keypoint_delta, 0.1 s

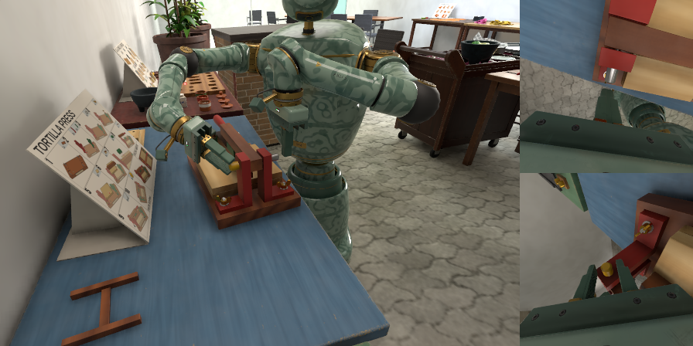R -85 335 609, 76 43 -49, -20 87 45, 35. L 56 330 660, 0 100 -1, -38 1 92, 0. Base. Camera 483, -2 51 86, 100 3 0

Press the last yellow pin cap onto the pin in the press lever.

R486484525499508502496506503 L522490500 B500500500
